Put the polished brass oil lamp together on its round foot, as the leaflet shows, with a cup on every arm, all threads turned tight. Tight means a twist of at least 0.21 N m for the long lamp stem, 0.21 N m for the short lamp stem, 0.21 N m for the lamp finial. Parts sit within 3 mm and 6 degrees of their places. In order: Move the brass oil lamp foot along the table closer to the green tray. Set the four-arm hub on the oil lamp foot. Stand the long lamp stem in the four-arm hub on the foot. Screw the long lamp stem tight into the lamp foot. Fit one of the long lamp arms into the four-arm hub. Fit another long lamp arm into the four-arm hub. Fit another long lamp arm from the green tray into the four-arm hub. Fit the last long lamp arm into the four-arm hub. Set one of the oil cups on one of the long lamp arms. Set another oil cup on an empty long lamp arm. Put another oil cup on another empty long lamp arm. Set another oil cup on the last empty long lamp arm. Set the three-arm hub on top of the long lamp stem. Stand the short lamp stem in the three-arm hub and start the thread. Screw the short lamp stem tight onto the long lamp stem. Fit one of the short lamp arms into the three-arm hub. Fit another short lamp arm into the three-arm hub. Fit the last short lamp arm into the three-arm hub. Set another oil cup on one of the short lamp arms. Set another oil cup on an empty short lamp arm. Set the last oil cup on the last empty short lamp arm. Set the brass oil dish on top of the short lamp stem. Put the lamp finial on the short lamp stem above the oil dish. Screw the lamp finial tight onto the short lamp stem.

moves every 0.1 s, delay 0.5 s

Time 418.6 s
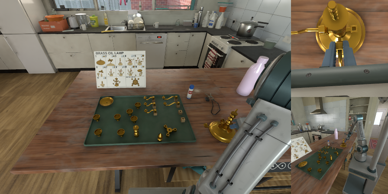C541 R614639354493590544599500514013e562529292

hold
R500496500
R500493500
hold
hold
R500500500
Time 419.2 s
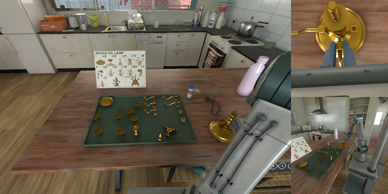C541 R614639354493590543599500515013e561529292

hold
hold
R500500500
R500502500499501501500
R499504501
R499506501
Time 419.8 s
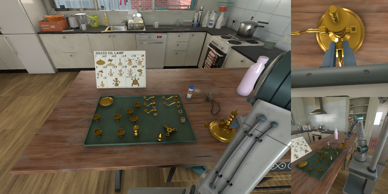C541 R614637354493590543599500514013e560529291

R499506500
R500505499
R500505499
R500506500500500500500
R500506500
R500505500
R500505500
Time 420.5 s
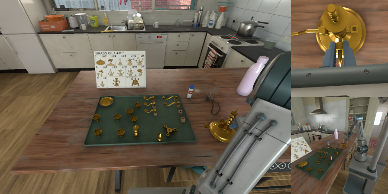C541 R614640354493590543599501514013e561530293

R500505499
R500504499
hold
hold
R500500500500500500500
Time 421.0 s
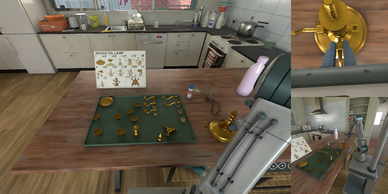C541 R614642354493590543599501514013e563530294

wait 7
R500500500500500500517
hold
hold
hold
R500498500
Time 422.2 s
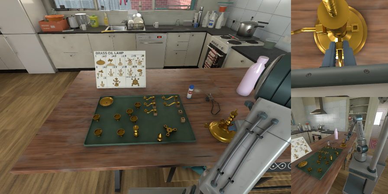C541 R614643354493590544599501514013e563531294

R500490500499500500500
R499481497
R499477486499498500500
R496479476498495500500
R490480477495490499500
R480481489493484498500
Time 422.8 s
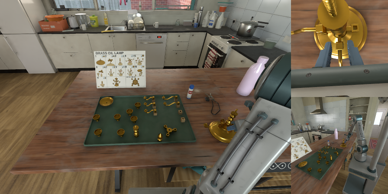C541 R614643354493590543599501514030e563531294

R470483508490478497500
R463487522488474496500
R459492534487471494500
R458496541488471493500
R459499546489471492500
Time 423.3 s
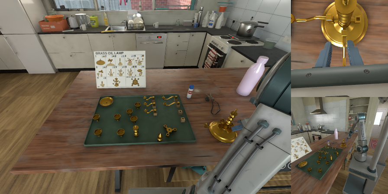C541 R611632346490592538597501523030e557527287

R460501549490472491500
R461504550492472490500
R462505551493473489500
R464507552494474489500
R465509553495474489500
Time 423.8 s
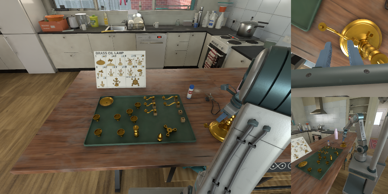C541 R591627362488599511574501568030e551528294

R465513553497475489500
R466516553498476489500
R468521551499477489500
R472525547499479490500
R480528534500485493500
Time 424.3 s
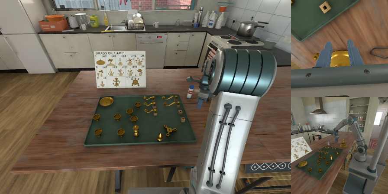C541 R572630388505600497535501594030e545536313

R488526521501491496500
R496516508
hold
hold
hold
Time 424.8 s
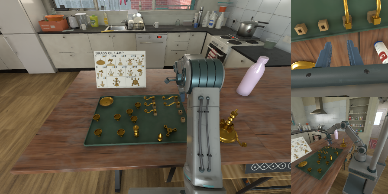C541 R557641411523597499499501600030e537549331

R501502500
R500510501e496504503
R500519501501499500500
R500524501
R501522500
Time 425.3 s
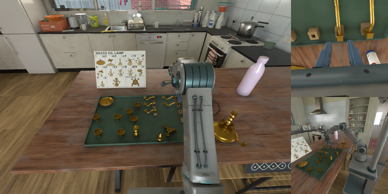C541 R556645413525597501496500600030e536551333

R500515500
hold
hold
hold
R500500500500500500470
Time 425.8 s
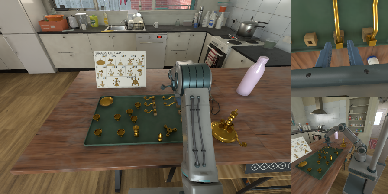C541 R556653413524597502495500600030e535554336

hold
hold
hold
hold
hold
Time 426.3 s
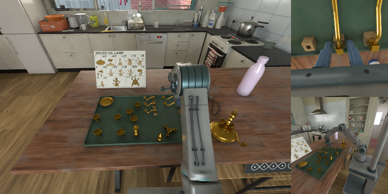C541 R556655414524597502495499600028e535555336

R500487500
R501472499500501500500
R506453495500504500500
R514446489500509500500
R526447481500518501500
R535456473500525501500
R541469468499530501500
R543480466499532501500
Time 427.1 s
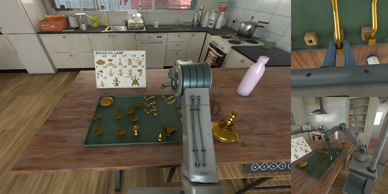C541 R556648413525597502496499600013e535553334

R544490466500533501500
R544495466501532501500
R543500465500532501500
R543504466500532501500
R544508466500532501500
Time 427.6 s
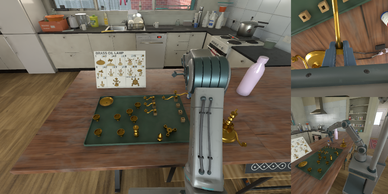C541 R571626402522597493533500594013e539544325

R543511467501532501500
R543514467501532500500
R540517469501530500500e516505503
R533519475501524500500e514507505
R523518482501517500500
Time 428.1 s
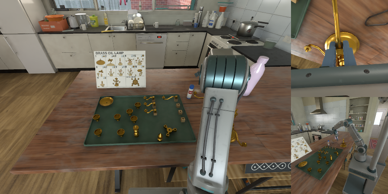C541 R593626385514598483578500562013e547541320

R512512490500509500500
hold
R500500500
hold
hold
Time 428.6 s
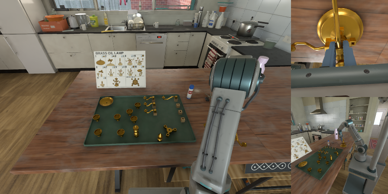C541 R612634370504598480598500518013e555543321

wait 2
R499500502501500500500
R497501503
R496502504
R496502504
R497503504
R498503502
